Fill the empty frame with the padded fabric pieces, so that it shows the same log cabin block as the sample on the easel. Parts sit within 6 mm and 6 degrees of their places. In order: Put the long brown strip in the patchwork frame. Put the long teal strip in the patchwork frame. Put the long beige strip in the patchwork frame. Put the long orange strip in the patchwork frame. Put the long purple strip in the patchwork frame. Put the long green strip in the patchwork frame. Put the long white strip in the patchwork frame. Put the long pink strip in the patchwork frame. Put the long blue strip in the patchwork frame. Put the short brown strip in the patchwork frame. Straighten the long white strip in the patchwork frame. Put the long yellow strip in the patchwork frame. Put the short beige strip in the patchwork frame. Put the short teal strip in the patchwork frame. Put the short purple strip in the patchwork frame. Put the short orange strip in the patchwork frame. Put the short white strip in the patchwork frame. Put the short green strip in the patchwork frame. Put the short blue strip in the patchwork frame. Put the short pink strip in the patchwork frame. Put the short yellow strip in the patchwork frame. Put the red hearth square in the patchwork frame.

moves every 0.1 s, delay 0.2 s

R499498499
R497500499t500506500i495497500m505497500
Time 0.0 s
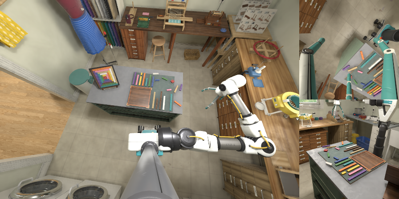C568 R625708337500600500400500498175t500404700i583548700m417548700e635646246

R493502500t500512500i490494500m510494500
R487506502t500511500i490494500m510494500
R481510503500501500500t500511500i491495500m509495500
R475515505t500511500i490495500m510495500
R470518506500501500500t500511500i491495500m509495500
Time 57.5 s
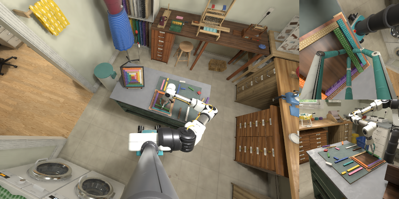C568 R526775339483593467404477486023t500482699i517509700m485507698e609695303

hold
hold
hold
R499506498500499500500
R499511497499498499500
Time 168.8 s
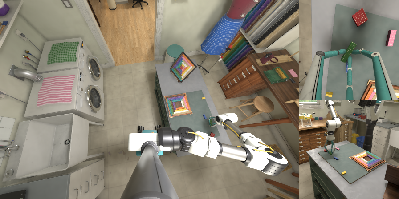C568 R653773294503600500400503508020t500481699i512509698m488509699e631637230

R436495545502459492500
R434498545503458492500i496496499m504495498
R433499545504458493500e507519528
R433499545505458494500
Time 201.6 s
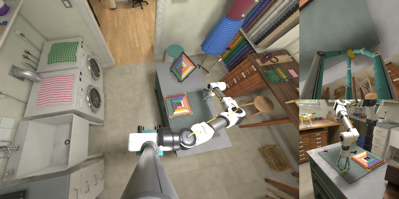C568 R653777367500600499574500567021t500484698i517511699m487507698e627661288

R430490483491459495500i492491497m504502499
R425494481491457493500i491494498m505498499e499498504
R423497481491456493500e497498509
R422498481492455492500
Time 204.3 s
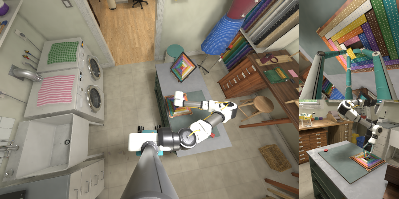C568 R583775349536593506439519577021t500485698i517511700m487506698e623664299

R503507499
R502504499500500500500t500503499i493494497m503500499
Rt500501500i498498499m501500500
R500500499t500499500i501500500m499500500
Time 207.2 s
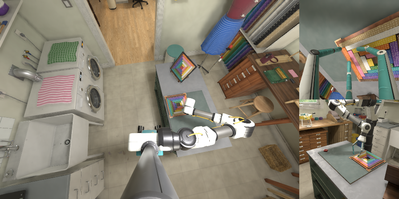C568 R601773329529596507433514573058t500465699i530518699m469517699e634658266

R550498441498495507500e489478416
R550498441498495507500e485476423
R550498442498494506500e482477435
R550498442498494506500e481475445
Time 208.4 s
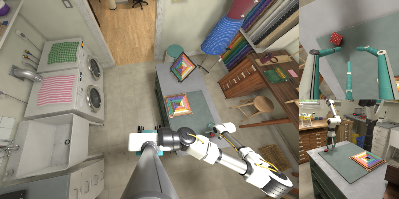C568 R647774276505600502420503560058t500465699i530518699m469517699e624635211

R511505486
hold
hold
hold
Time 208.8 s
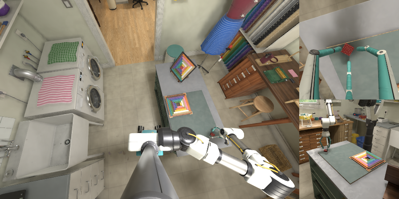C568 R657776264500600501417500556058t500465699i530518699m469517699e623633211

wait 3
R498499501
hold
R498499502
R498499501
hold
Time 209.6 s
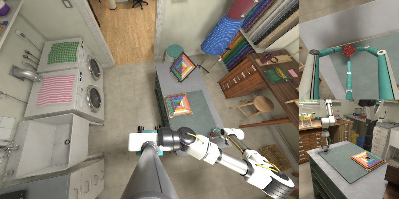C568 R658776263500600501417500556058t500465699i530518699m469517699e623634211

hold
R498507501
R499514501
R499517501
R499514501t500502500i498499500m502499500
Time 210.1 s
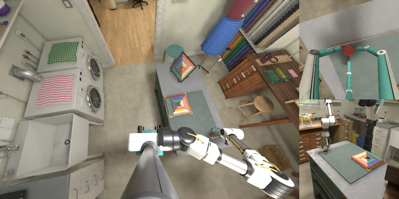C568 R658777263500600501417500556058t500465699i530518699m469517699e624634211

R499508500499500500500t500508500i493496500m507496500
Rt500501500i498499500m502499500
Rt500506499i493496499m507496499
R498499500500500500500t500504500i497498500m503499500
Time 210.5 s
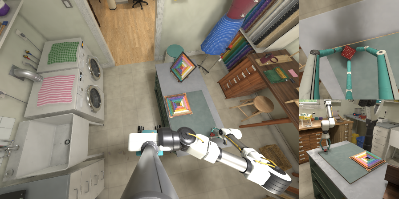C568 R658782263500600500417500556051t500468699i528516699m472516699e625636214

R498499500m504498500
Rt500501499i497498499m504498499
Rt500505499i491495498m509495498
R498498501t500505499
R499492501
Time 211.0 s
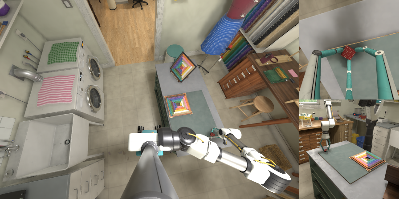C568 R658782263500600500417500556045t500472700i525514699m475514699e626636215

R498485501
R493478505500498500500i492497498e495495491
R486473512500497500500
R475474524500494500500
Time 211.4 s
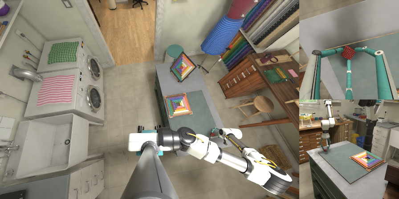C568 R658780264500600500417500556043t500472699i524514699m476514699e625635214

R465479536500491500500
R455485546500488500500e507504513
R448491553500486500500e511510520
R444495556500486500500e514515526
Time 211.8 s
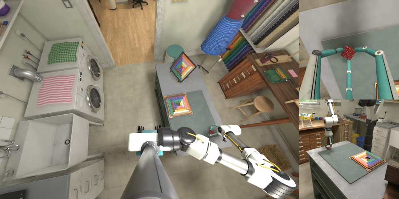C568 R650772272500600500413500550043t500472699i524514699m476514699e624632212

R443497557500485500500
R443498557500485500500
R443499558500485500500
R442499557500485501500
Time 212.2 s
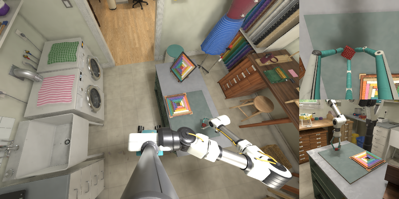C568 R634770287500600500407500537043t500472699i524514699m476514699e627636219

R442499558500485501500
R442499557500485501500
R442499557501485500500
R442499557501486500500
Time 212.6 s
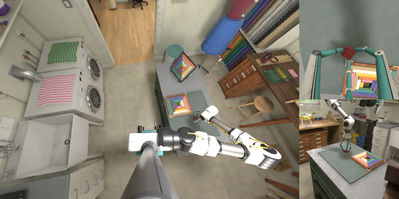C568 R614770308500600500402500519043t500472699i524514699m476514699e633642234

R442499556501485500500
R443500556500485500500
R443501556500485500500e492526569
R447504552501487500500
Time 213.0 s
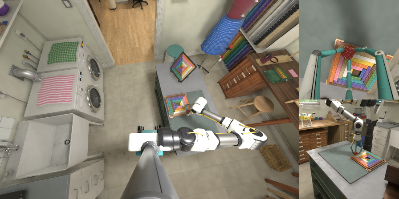C568 R595770327500600500400500502043t500472699i524514699m476514699e635652254

R453506547501488500500
R464509534501491500500
R474509524501493500500
R485507512
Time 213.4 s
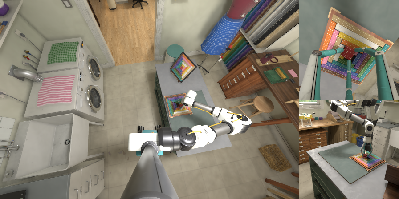C568 R581773341500600500401500488043t500472699i524514699m476514699e632661276

hold
Rm509497498
hold
hold
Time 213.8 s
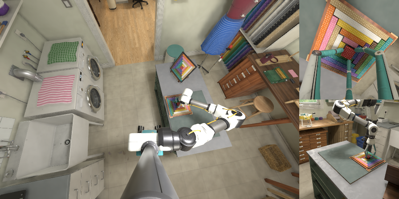C568 R575775348500600500402500482043t500472699i524514699m476514699e629665284

hold
hold
R500498498
hold
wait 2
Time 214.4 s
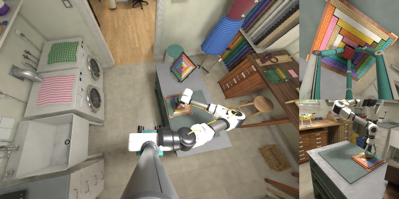C568 R575775348500600501402500482043t500472699i524514699m476514699e629665284

R499499499
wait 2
R499503499499500500500
R499506499498500500500
R499508499
R499507499
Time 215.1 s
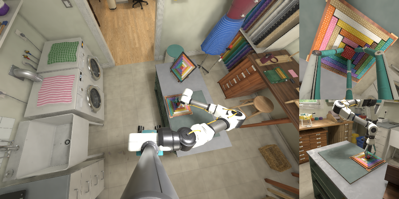C568 R575776348500600500402500482043t500472699i524514699m476514699e629665284

hold
R498502499t500503499i493498498m506497498
R499501499t500501500i498499500m502499500
Rt500499500i501500500m499500500
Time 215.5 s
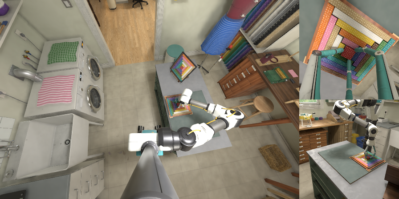C568 R575778347500600499402499482043t500472699i524514699m476514699e628666285

Rt500499500i501500500m499501500
Rt500498500i501501500m498501500
Rt500497500i502501500m497502500
Ri502502500
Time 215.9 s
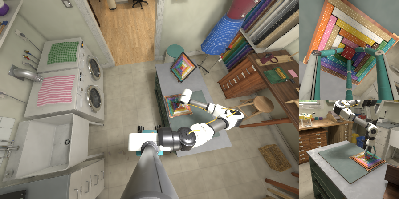C568 R575779348500600499402499482046t500471699i526514699m475514699e628666286

Rt500498500m497502501
Rt500498500
hold
Rt500499500m497501501
Rt500501500m497502501
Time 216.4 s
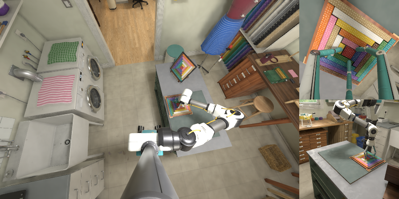C568 R575779348500600499402499482051t500468699i528516699m473516699e628666286

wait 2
R498493499t500494500i505503500m491505501
R499487499t500488500i510506500m484509500
R503480496t500489500i510506500m486508500
R509477490m495503499
R519478482t500498500m501499500
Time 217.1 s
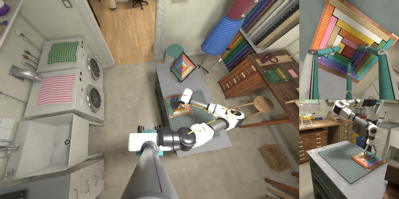C568 R575777347500600499402499482072t500458699i535521699m461522700e629665285

R529479474m503498500
R538475467
R543470462
R545465459
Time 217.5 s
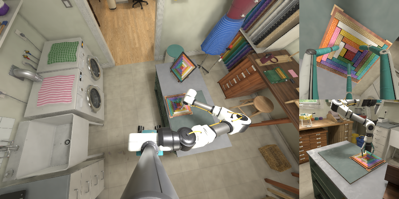C568 R582770342500600499402500482078t500455699i539523699m460523699e632661277

R546464459
R543466461e502479436
R538469466e498484442
R528476473
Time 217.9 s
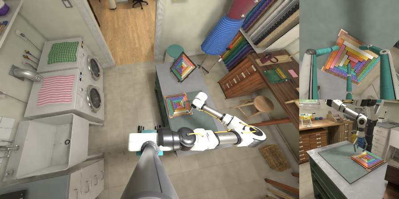C568 R597759329500600499402499482078t500455699i539523699m461523699e635652257

R519483481
R510490489
hold
hold
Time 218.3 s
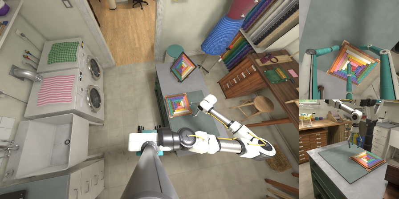C568 R606752322499600499402499482078t500455699i539523699m461523699e634648241

hold
hold
hold
hold
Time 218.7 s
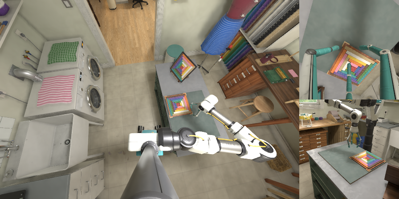C568 R607751321500600499402499482078t500455699i539523699m461523699e634647239

hold
hold
hold
hold
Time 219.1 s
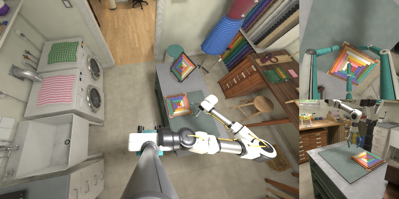C568 R607751321500600499402499482078t500455699i539523699m461523699e634647239

done
